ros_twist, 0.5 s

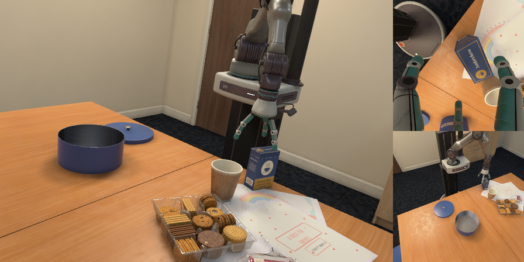R 316 235 145, 1 1 -100, 98 21 2, 119, tips 0 -69 123, 60 34 123, -59 34 123. Camera 1258 684 489, -77 -56 -32, -62 77 15

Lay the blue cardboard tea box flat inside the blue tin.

twist: {linear: {x: 0.034, y: 0.103, z: -0.005}, angular: {x: -0.04, y: 0.02, z: -0.01}}
gripper: {position: 0.119}
thumb: {thumb_x: 0.000, thumb_y: 0.000, thumb_z: 0.000}
index: {index_x: 0.000, index_y: 0.000, index_z: 0.000}
middle: {middle_x: 0.000, middle_y: 0.000, middle_z: 0.000}
